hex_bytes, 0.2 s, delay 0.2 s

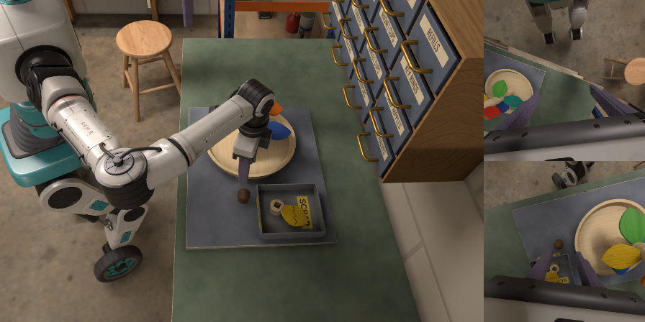R 56 822 550, 0 100 1, 31 0 95, 56. L -151 659 981, 0 100 0, -54 0 84, 128. Camera 1762, 4 82 57, 100 -5 0

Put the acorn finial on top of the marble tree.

7FF7DD8D38058087DF8F48007FF800800800800000
